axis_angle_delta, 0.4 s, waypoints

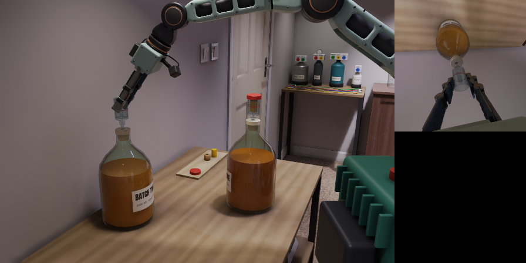R 767 306 363, 52 23 -82, -39 92 2, 37. Base. Camera 47 1016 579, 53 -80 -29, -83 -55 -1

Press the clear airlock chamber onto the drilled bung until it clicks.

position: 0.0 0.0 -1.1; gripper: 2.6
base: 0.0 0.0 0.0
